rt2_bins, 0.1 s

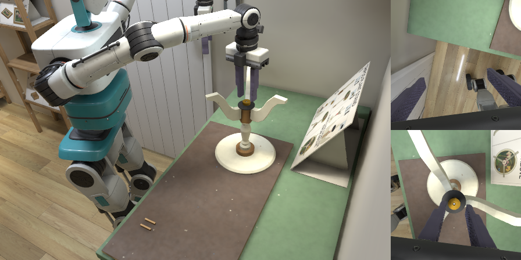R 603 -71 1079, 3 -2 -100, 82 -58 4, 40. L 432 297 1098, 0 0 -100, 0 -100 0, 128. Base. Camera 598 -972 1652, -15 77 -62, 99 14 -8

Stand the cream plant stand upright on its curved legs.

0 129 126 130 124 125 143 175 128 128 128 128 128 128 0 128 128 128
